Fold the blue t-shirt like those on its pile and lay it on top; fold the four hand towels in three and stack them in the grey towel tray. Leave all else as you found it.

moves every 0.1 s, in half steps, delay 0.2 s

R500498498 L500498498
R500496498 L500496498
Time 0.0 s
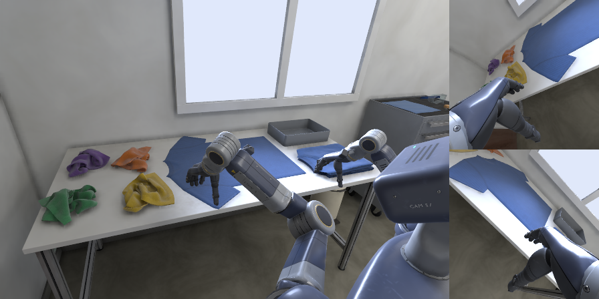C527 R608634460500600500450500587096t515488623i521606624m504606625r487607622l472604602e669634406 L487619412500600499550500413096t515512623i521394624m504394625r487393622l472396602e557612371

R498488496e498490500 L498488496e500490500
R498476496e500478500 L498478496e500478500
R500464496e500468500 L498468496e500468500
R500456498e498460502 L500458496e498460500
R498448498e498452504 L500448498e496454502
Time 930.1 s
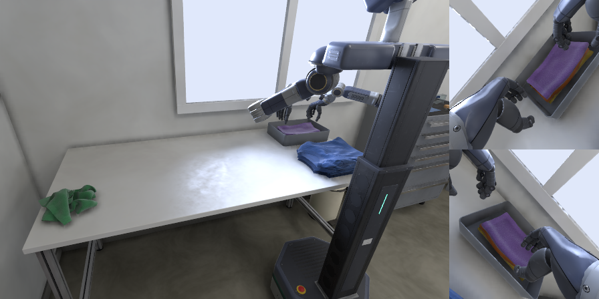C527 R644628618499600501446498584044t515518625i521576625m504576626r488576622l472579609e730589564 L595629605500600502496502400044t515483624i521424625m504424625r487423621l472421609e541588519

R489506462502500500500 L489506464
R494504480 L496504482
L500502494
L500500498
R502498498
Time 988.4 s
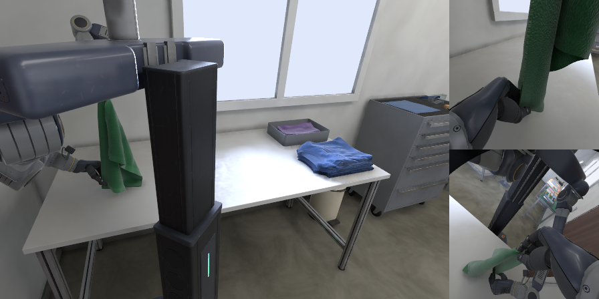C527 R387559473501600500546500411000t518543624i524556625m504550627r488547622l472549609e440530516 L379652467560576476463500407000t514462625i522450626m504452626r487453622l472451609e364588389

L502498496
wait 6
B500500499
B500499494
B499497485
B499496476
B498494468
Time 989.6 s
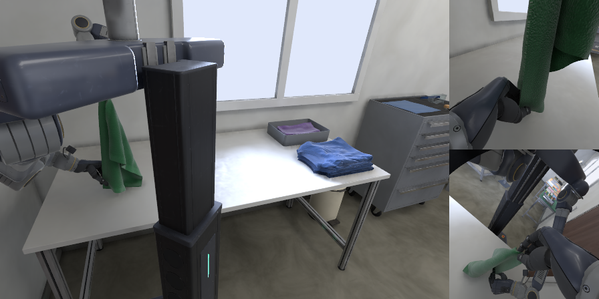C527 R389559474501600500544500410000t518543624i524556625m504550627r488547622l472549609e443530517 L381652468560576475461500408000t514462625i522450626m504452626r487454622l472451609e364588391

B498493460
B498492452
B498491445
B497489439
B496489434
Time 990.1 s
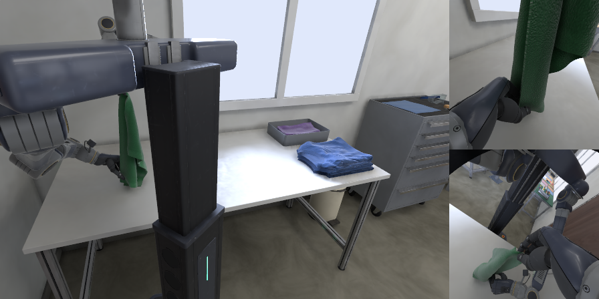C527 R407559486501600500529500404000t518543624i524556625m504550627r488547622l472549609e467530520 L398652482555576466447500415000t515462624i522450626m504452626r487454622l472451609e368588408

B496488429
B496487425
B496487423
B495487421
B495486419
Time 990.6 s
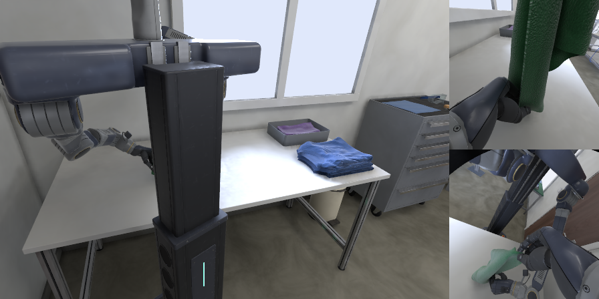C527 R441559500501600500502500400000t518543624i524556625m504550627r488547622l472549609e507530515 L431652498543576452426500433000t515462624i522450626m504452626r487454622l472451609e382588435

B496486419
B496487420
B496487422
B496487425
B496488430
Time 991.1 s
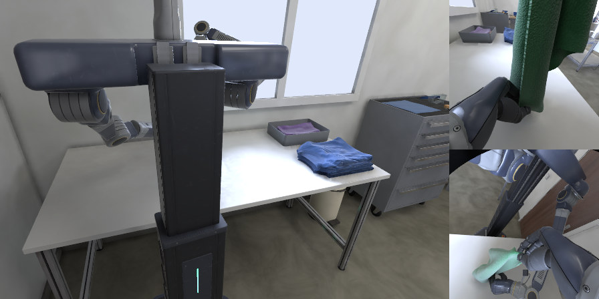C527 R481559503501600500471500404000t518543624i524556625m504550627r488547622l472549609e549530497 L471652504526576441409500459000t515461624i522450626m504452626r487454622l472451609e406588459

B496489434
B497490439
B497490445
B498491452
B498493459
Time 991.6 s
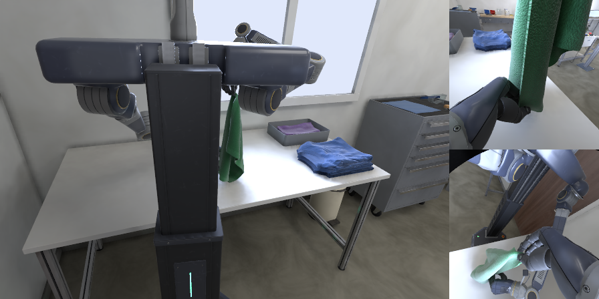C527 R513559496500600499449500414000t518543624i524556625m504550627r488547622l472549609e577530474 L503652500511576436401500483000t514461624i522450626m504452626r487454622l472451609e429588472

B498495467
B499496476
B500497485
B500499493
hold
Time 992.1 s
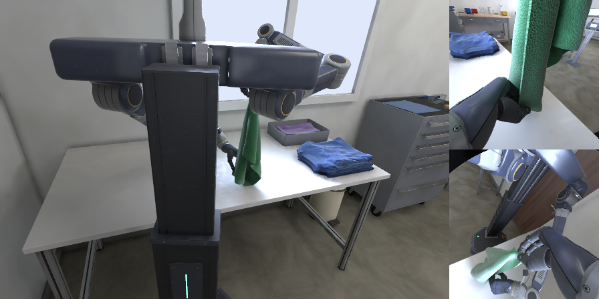C527 R527559490500600499439500421000t518543624i524556625m504550627r488547622l472549609e588530461 L518652495504576436400500494000t514461624i522450626m504452626r487454622l472451609e441588476

hold
hold
hold
hold
hold
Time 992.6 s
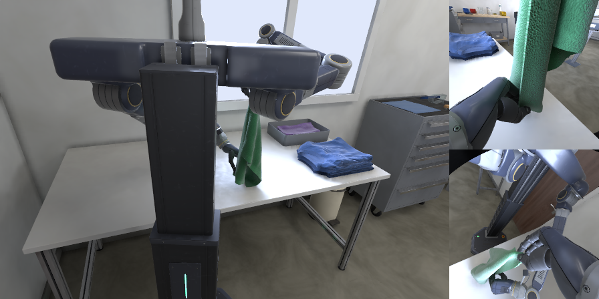C527 R527559490501600499439500421000t518543624i524556625m504550627r488547622l472549609e589530461 L518652495504576435400500494000t514461624i522450626m504452626r487454622l472451609e441588476

hold
hold
hold
hold
hold
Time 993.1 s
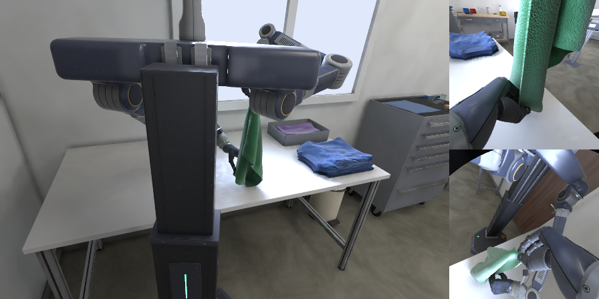C527 R527559490501600499439500421000t518543624i524556625m504550627r488547622l472549609e589530461 L518652495504576435400500494000t514461624i522450626m504452626r487454622l472451609e441588476

hold
hold
hold
hold
hold
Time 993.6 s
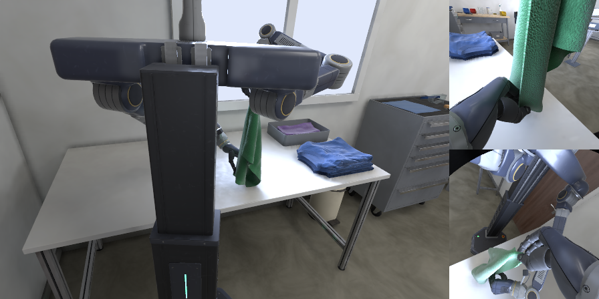C527 R527559490501600499439500421000t518543624i524556625m504550627r488547622l472549609e589530461 L518652495504576435400500494000t514461624i522450626m504452626r487454622l472451609e441588476

hold
hold
hold
hold
hold
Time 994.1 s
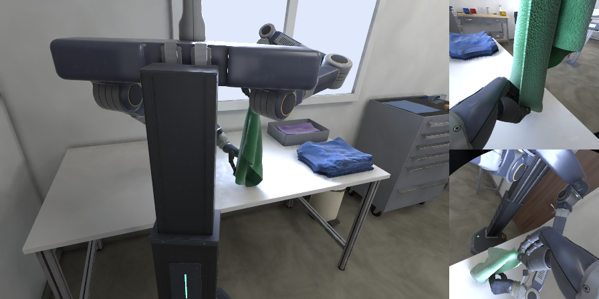C527 R527559490501600499439500421000t518543624i524556625m504550627r488547622l472549609e589530461 L518652495504576435400500494000t514461624i522450626m504452626r487454622l472451609e441588476

hold
R494498494500502500500 L490496500502498500500
R490496490 L482492504504498500500
R484494484500504500500 L472490510504496502500
R480494482500506500500e500508502 L466488515506496502500
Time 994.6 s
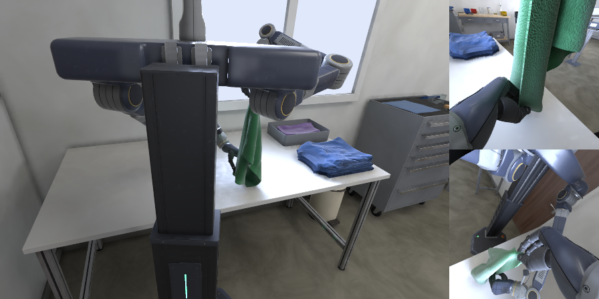C527 R526559489500600499438500421000t518543624i524556625m504550627r488547622l472549609e589530461 L516652496504577437400500493000t514461624i522450626m504452626r487454622l472451609e438589476

R478494480500508500500e500508502 L462484517508496502500
R478496480500508500500e500502500 L460484517508494502500
R478496478500508500500e502502498 L460482519506494502500
R478496478500508500500e502500498 L460482519506494504500
R478496478500508500500e502494496 L462482519508494504500
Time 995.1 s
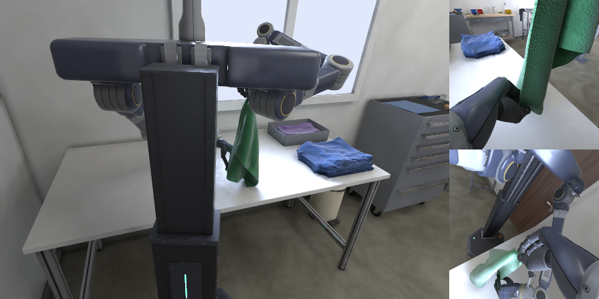C527 R521558485500600499433500426000t518543624i524556625m504550627r488547622l472549609e590531460 L507648502506581442401498488000t514461624i522450626m504452626r487454622l472451609e426591476

R480498478500508500500e502496496 L462484519508494502500
R480498480500508500500e500508502 L462482519508496502500
R480498480500508500500e500514504 L462482519508496502500
R480500478500506500500e500506502 L462482521508494502500
R480500478500506500500 L462480521506494502500
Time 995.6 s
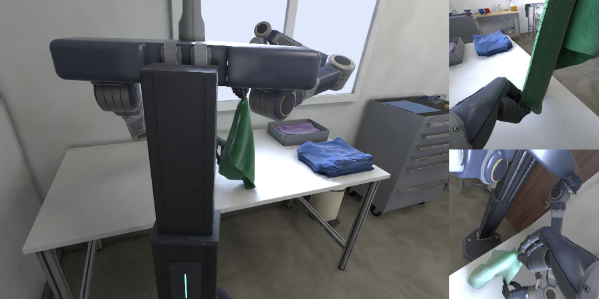C527 R516558480500600499428500431000t518543624i524556625m504550627r488547622l472549609e590532459 L497644508506586449402497483000t515461624i522450626m504452626r487454622l472451609e416591476

R480502476500508500500 L462480521506494504500
R482504476500508500500 L464480519508496504500
R484506476500506500500 L464480521508496502500
R484508476500506500500 L464478521506494502500
R482510476500508500500 L464478521506494502500
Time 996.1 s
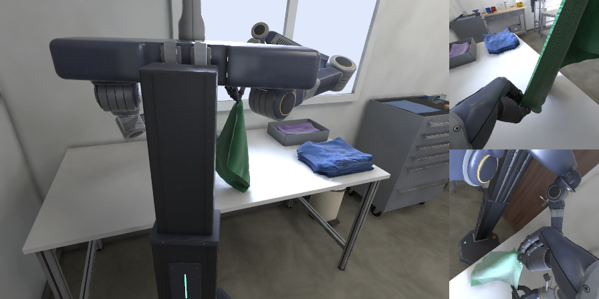C527 R511559474501600499423500436000t518543624i524556625m504550627r488547622l472549609e591532458 L487639514507589455403496477000t515461624i522449626m504452626r487454622l472451609e408589475

R482512476500508500500 L466478521508496502500
R484512476500506500500e504498494 L466478521508496502500e478486504
R484514476500506500500e504498494 L466478521506494502500
R482514478500506500500e502500498 L466478521506494502500
R480514480500506502500e500502500 L466476521506496502500
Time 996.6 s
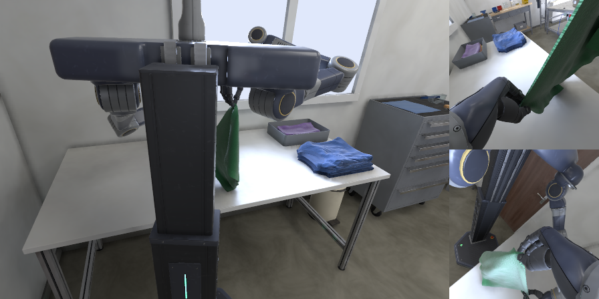C527 R507563468501600499419500441000t518543624i524556625m504550627r488547622l472549609e592532457 L478633521507592461404496472000t515461624i522449626m504452626r487454622l472451609e401587474

R480514480500508502500 L464476519508494504500
R480516482500508500500 L466476517508494504500
R480518482500506500500 L466474517508496502500
R478518482500506500500 L466474517506494502500
R478520482500508500500 L466472517506494502500
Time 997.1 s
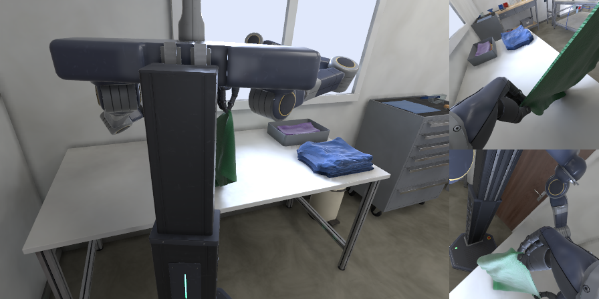C527 R501567464500600500416500446000t518543624i524556625m504550627r488547622l472549609e592532457 L468627526507595468406495467000t515461624i522449626m504452626r487454622l472451609e396584474

R478522484500508500500 L466472517508494502500
R478524484500508500500 L468470515508494504500
R476524482500508500500e492492508 L466470515508494504500
R476526482500508500500 L466470515508496502500e480482500
R478528484500508500500 L466470513508494502500e480482498
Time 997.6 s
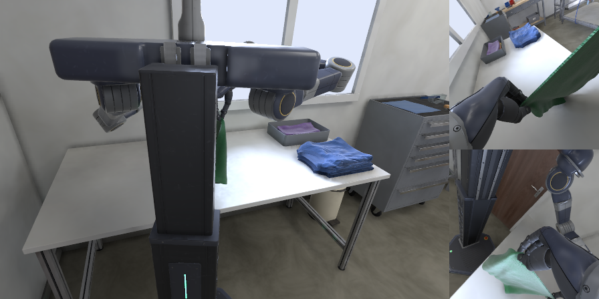C527 R495574460500600499412500453000t518543624i524556625m504550627r488547622l472549609e590532459 L459619531506597475408495461000t515461624i522449626m504452626r487454622l472451609e390581472

R476528484500506500500 L468470513508494502500e482484498
R476528484500506500500 L468472513508494502500
R476528484500508500500 L468474511506494502500
R474526484500508500500 L468474509508494504500
R472526484500508500500 L466474507508494504500
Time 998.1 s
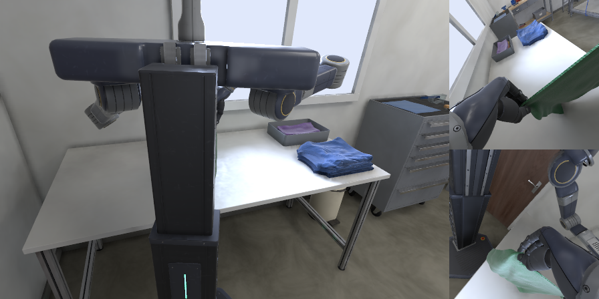C527 R488582457500600500409500459000t517543624i524556625m504550627r488547622l472549609e587531463 L451611535505598483410497456000t515461624i522449626m504452626r487454622l472451609e385578471

R472528486500510500500 L466474507510492504500
R470530490500510500500e470484524 L464476507510492504500
R468530493500508500500e464484529 L466476507508494502500
R466530495500508500500 L464476507508494502500
R466530495500510500500 L464476505510492504500
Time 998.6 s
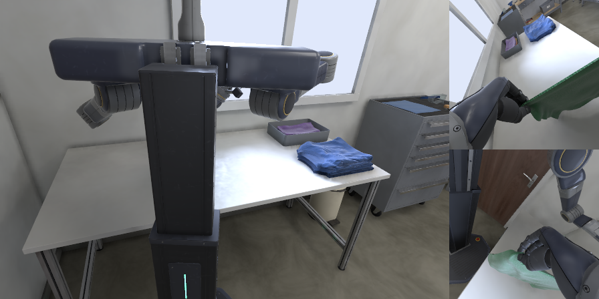C527 R479590455500600500406500467000t517543624i524556625m504550627r488547622l472549609e579527470 L441605537503600491413498450000t515461624i522449626m504452626r487454622l472451609e380576468

R468530495498510498500 L468478505510492504500
R472528494498508500500 L472478502508494502500
R478522496500506500500 L476482500506496502500
R484516496500504500500 L482488500504496502500
R492508494 L492492502
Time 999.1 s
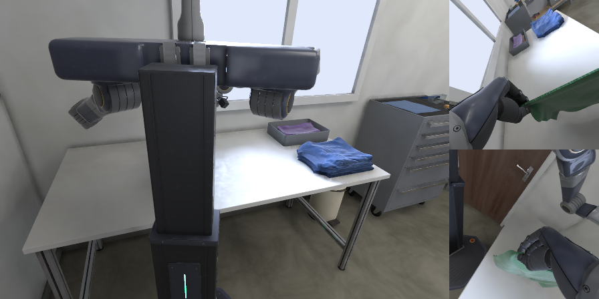C527 R471598455500600500403500474000t517543624i524556625m504550627r488547622l472549609e569526477 L433600538500600499416500445000t515461624i522449626m504452626r487454622l472451609e375575464

R500502494 L498496502
hold
hold
R504502494
hold
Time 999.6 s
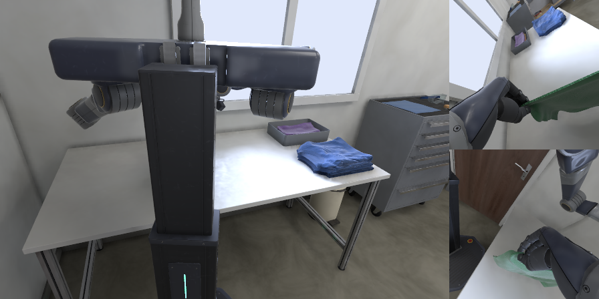C527 R469598456499600500403500475000t517543624i524556625m504550627r488547622l472549609e567526478 L432599539500600500417500444000t515461624i522449626m504452626r487454622l472451609e375575463

hold
hold
hold
hold
hold
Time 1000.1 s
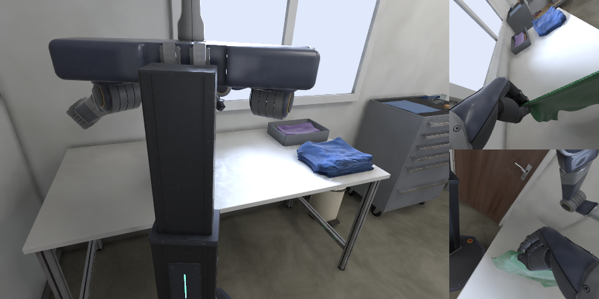C527 R469599456499600500403499475000t517543624i524556625m504550627r488547622l472549609e567526478 L432599539500600500417500444000t515461624i522449626m504452626r487454622l472451609e375575463

hold
hold
hold
hold
hold
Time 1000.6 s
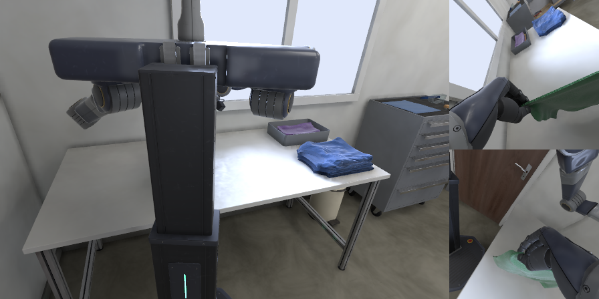C527 R469599456499600500403499475000t517543624i524556625m504550627r488547622l472549609e567526478 L432599539500600500417500444000t515461624i522449626m504452626r487454622l472451609e375575463

hold
hold
hold
hold
hold
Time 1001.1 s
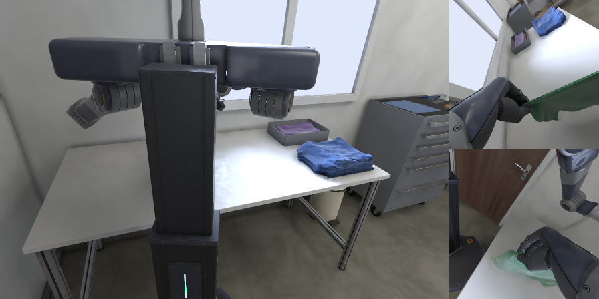C527 R469599456499600500403499475000t517543624i524556625m504550627r488547622l472549609e567526478 L432599539500600500417500444000t515461624i522449626m504452626r487454622l472451609e375575463

hold
hold
hold
hold
R508506496e502498498 L506504500
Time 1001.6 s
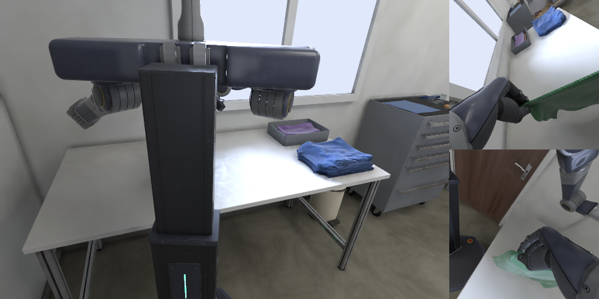C527 R469599456499600500403499475000t517543624i524556625m504550627r488547622l472549609e567526478 L432599539500600500417500444000t515461624i522449626m504452626r487454622l472451609e375575463

R514514500 L512510502502500500500
R518522504498502498500 L520518504
R522528506 L524524504e508506506
R526532508 L528528506
R530532510500500498500 L528530510500500498500
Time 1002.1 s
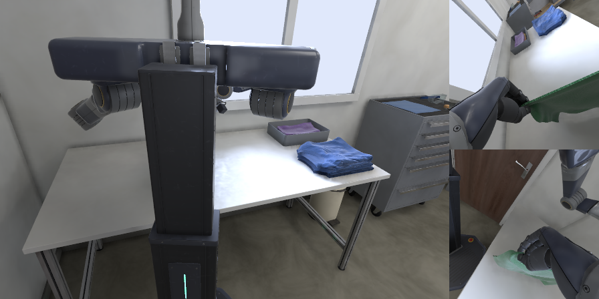C527 R472603457500600500403500475000t517543624i524556625m504550627r488547622l472549609e570528477 L435603539500600500417500444000t515461624i522449626m504452626r487454622l472451609e376576464

R530532510500500496500 L530532510502500498500
R530534508 L530532510502498498500
R530534508500500496500e516512490 L530530510502500496500
R532532509e520512486 L530530512
R532532509502500496500e522518486 L530532512502500498500
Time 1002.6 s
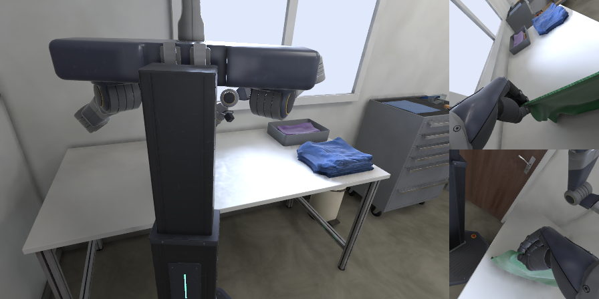C527 R479612460502600500403502476000t517543624i524556625m504550627r488547622l472549609e575533475 L443611542502600501417502444000t515461624i522449626m504452626r487454622l472451609e380580465

R532532507e520518486 L530532512
R532532507500500496500 L530530512502500498500
R532532509 L530530512
R532532509500500496500 L530530512502500498500
R532530509 L530530512502500496500
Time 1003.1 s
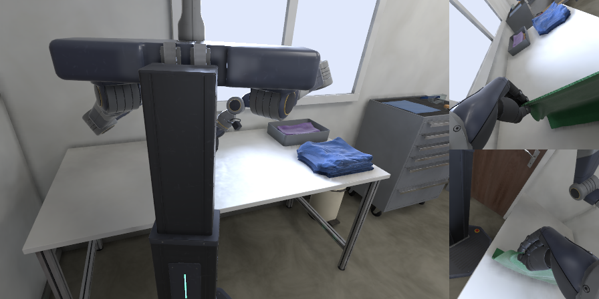C527 R488620464504600501403504476000t517543624i524556625m504550627r488547622l472549609e581538470 L451620546503600502417504444000t515461624i522449626m504452626r487454622l472451609e386583468

R532530509500500496500 L530528512502500496500
R532530507500500494500 L532528511504500496500
R534530509502500494500 L532528511504500496500
R534528509502500494500e510506490 L532528511504500496500e522504512
R534528509500500494500e508502492 L532526511504500496500
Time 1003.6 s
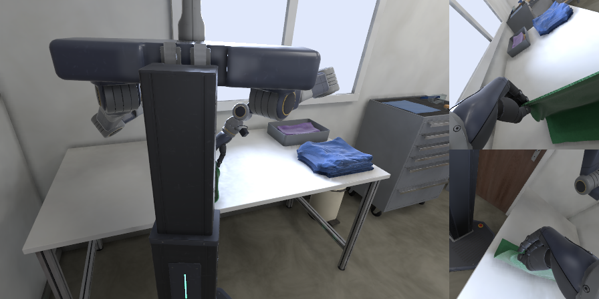C527 R496628468507600502403507476000t517543624i524556625m504550627r488547622l472549609e586542466 L459628550506600504417508444000t515461624i522449626m504452626r487454622l472451609e392586470

R534528511500500494500e510510490 L530526514502498496500
R534528509500500494500 L532526513502500496500
R534528511500500494500 L534526511504500496500
R534528511500500494500 L532526511504500494500
R534528509502500494500 L532526513
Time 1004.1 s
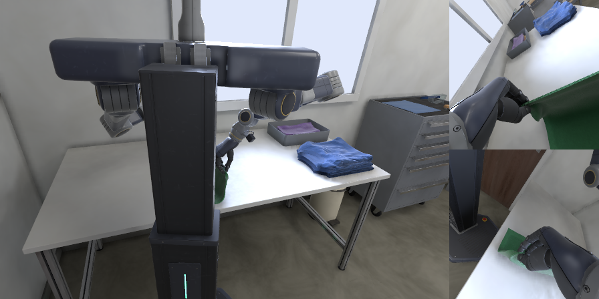C527 R505636471511599502404511476000t517543624i524556625m504550627r488547622l472549609e588544463 L468636553509599507418511444000t515461624i522449626m504452626r487454622l472451609e398588472

R534528509502500494500 L532526513504500496500
R534528509500500494500 L530526512504500494500
R532528507500500492500e496506502 L526526510504500494500
R528526508502500492500 L526522510504498494500
R522520506502500492500 L520518508504498494500
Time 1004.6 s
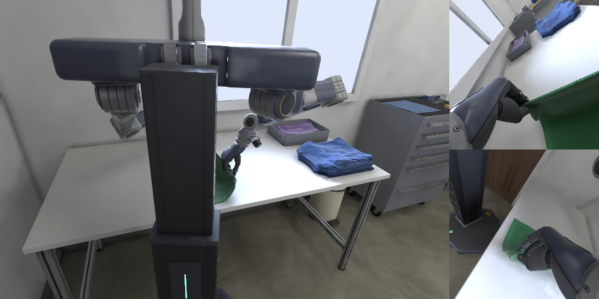C527 R513643475516599504404516476000t517543624i524556625m504550627r488547622l472549609e590547461 L476643557514599509418517445000t515461624i522449626m504452626r487454622l472451609e407590474

R516514502500500494500 L512514504504500496500
R510508500 L506506502
hold
hold
hold
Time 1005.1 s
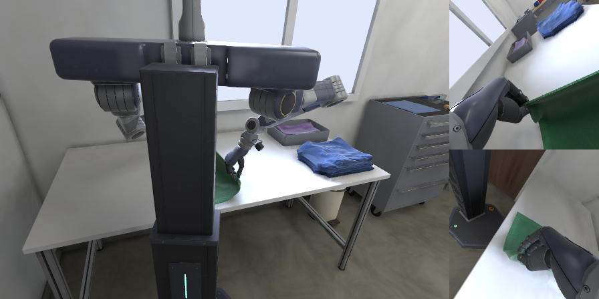C527 R517647477519598505405520476000t517543624i524556625m504550627r488547622l472549609e590548461 L480646559516598512419520445000t515461624i522449626m504452626r487454622l472451609e410590474

hold
B502497500
B507488500
L500500500 B514476500
B521464500
B526455500
B529450501
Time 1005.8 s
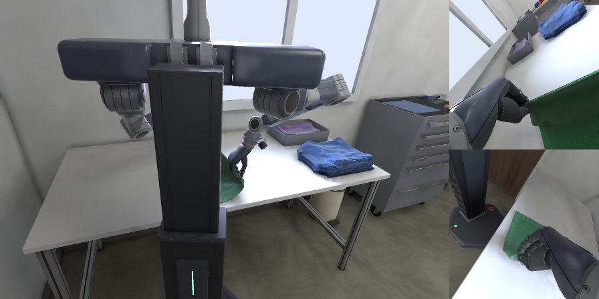C527 R525646482520598505405520476000t517543624i524556625m504550627r488547622l472549609e600548466 L488646564517598512419521445000t515461624i522449626m504452626r487454622l472451609e420590480

B530450501
L496496496 B528453500
B524459500
B518468500
B512480500
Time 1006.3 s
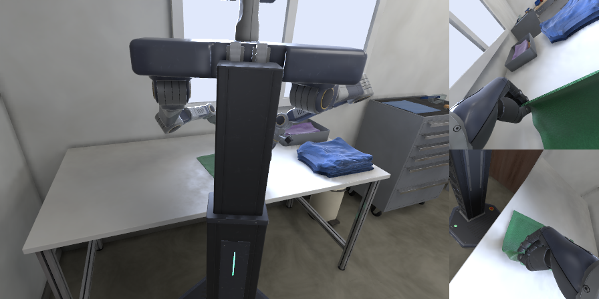C527 R553647497519598505405519476000t517543624i524556625m504550627r488547622l472549609e626548481 L517647579516598512419520445000t515461624i522449626m504452626r487454622l472451609e446591494

B505492500
hold
hold
hold
hold
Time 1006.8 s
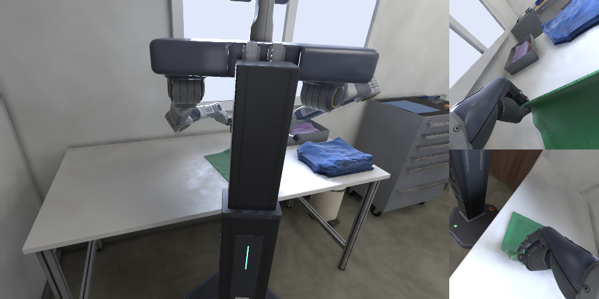C527 R557646499519598505405520476000t517543624i524556625m504550627r488547622l472549609e631547484 L521646581516598512419520445000t515461624i522449626m504452626r487454622l472451609e451591497

hold
hold
hold
hold
hold
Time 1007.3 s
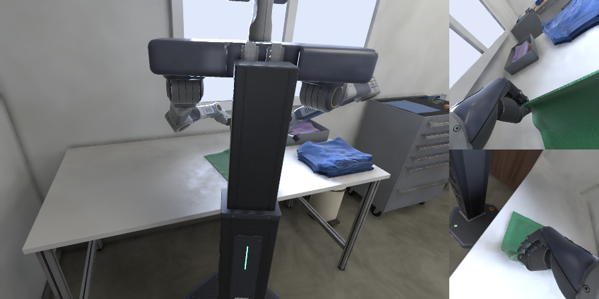C527 R558647500519598505405519476000t517543624i524556625m504550627r488547622l472549609e632548484 L522646582516598512419520445000t515461624i522449626m504452626r487454622l472451609e452591497

R498498498500500500500
L500498498
hold
hold
R510506500500500498500 L508504500
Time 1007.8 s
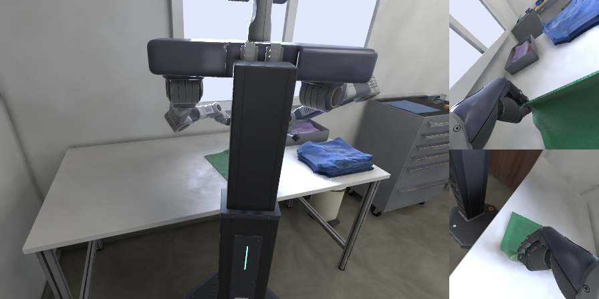C527 R558646500518598505405519476000t517543624i524556625m504550627r488547622l472549609e632548484 L521646582516598512419520445000t515461624i522449626m504452626r487454622l472451609e452591497

R520512504500500496500 L516510506502500496500
R528520508500500494500 L524518510502500494500
R532526511500500492500 L530524512502500494500
R534534511502498490500 L532530513504500494500
R532540511502500490500 L530538512506500494500
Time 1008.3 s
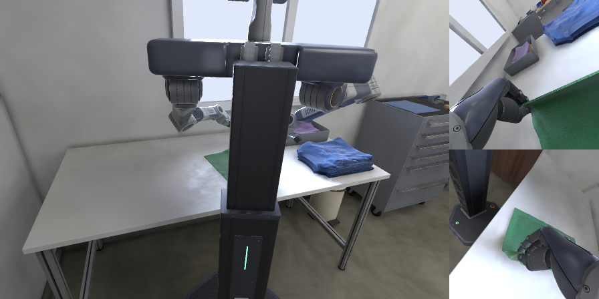C527 R563650502522597506406522476000t517543624i524556625m504550627r488547622l472549609e632549483 L527650584519597513420523445000t515461624i522449626m504452626r487454622l472451609e459590499

R528540510502500492500e502536490 L524540508506500494500
R522538508502500494500e502540488 L520536506504500494500
R516532504500500494500e496536494 L514526502
R512524502e498526494 L508516496
R506514500e498516496 L500506494502500500500
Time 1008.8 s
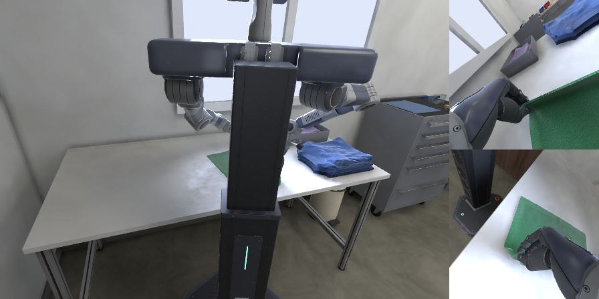C527 R570661505528596507407529476000t517543624i524556625m504550627r488547622l472549609e632557481 L534661587524596516421529446000t515461624i522449626m504452626r487454622l472451609e475587501

Re498506500
hold
hold
L498498496
Rt504540475l500501500 Lt506458475i496526486m501513492r500499500
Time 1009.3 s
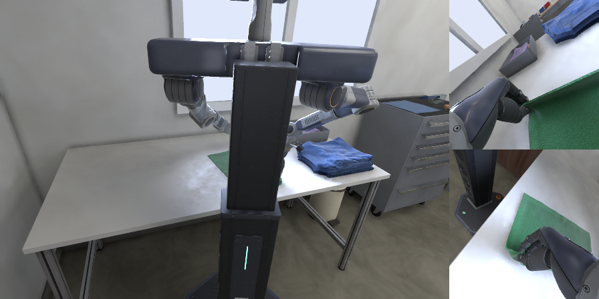C527 R570662506528596507407529476000t517543624i524556625m504550627r488547622l472549609e632559480 L534662587524596517421529446000t515461624i522449626m504452626r487454622l472451609e477586501

Rt502527486i497488494m500494495r499507501l499507501 Lt504470485i498515493m501504496r499493501l499494501
Rt499499498i497504499m500511499r499517501l498518501 Lt501497497i499494499m500489499r499483501l498484501
Rt498479501i498516500m500519499r499525500l499523500 Lt500518500i500480500m499477499r500476500l499478501
Rt498473501i498516500m501522499r501519499l501518499 Lt500523501i501479499r500483500l501480499
Rt498477501i499514500m501518499r501511499 Lt500521501i501482499m500484500r501490499
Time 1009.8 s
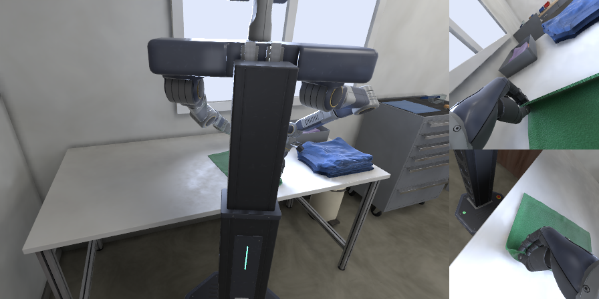C527 R571662506528596507407529476008t516539623i521563625m504560626r487564623l470566610e632559480 L534662587524596517421529446007t515463623i520441626m504440625r487437623l470436611e478586502

Rt500491500i500505500m500508500l502505499 Lt500508500i500493499m500493500r501495499l502494499
Rt500499500m500501500 Lt500501500i500499500m500497500
Ri500499500 Lr500498500
R498498500i500499500m500498500 L498496494
hold
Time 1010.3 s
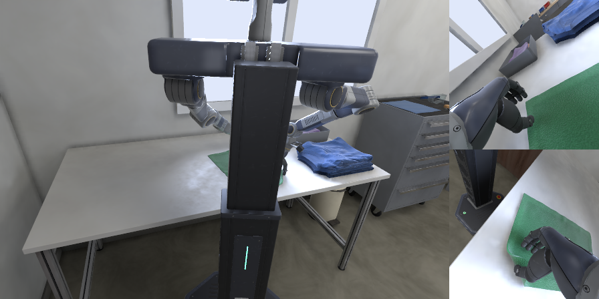C527 R571662506528596507407529476042t515519624i521575625m504575625r488575622l473577609e632559480 L534662587524596516421529446041t515481624i521425625m504425625r488426621l473423609e478586502

R498498500 L498496494
R498496500 L498494494
hold
L498494494
R498498498
